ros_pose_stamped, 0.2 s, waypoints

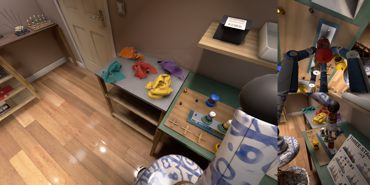R 469 -150 138, 0 -1 -100, -98 22 0, 44, tips 0 -31 146, 26 14 146, -25 15 146. Base. Camera 5 191 683, 53 34 -78, 54 -84 0
pose: {position: {x: 0.4686, y: -0.1498, z: 0.1380}, orientation: {x: 0.625, y: -0.780, z: 0.002, w: 0.003}}
gripper: {position: 0.0438}
thumb: {thumb_x: 0.0000, thumb_y: -0.0306, thumb_z: 0.1459}
index: {index_x: 0.0261, index_y: 0.0144, index_z: 0.1464}
middle: {middle_x: -0.0253, middle_y: 0.0149, middle_z: 0.1459}
base: {forward: 0.0000, left: 0.0000, turn_left: 0.000}

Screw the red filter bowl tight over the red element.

pose: {position: {x: 0.4691, y: -0.1496, z: 0.1404}, orientation: {x: 0.627, y: -0.779, z: 0.002, w: 0.003}}
gripper: {position: 0.0532}
thumb: {thumb_x: 0.0000, thumb_y: -0.0355, thumb_z: 0.1461}
index: {index_x: 0.0313, index_y: 0.0176, index_z: 0.1467}
middle: {middle_x: -0.0297, middle_y: 0.0178, middle_z: 0.1462}
base: {forward: 0.0002, left: 0.0004, turn_left: 0.001}
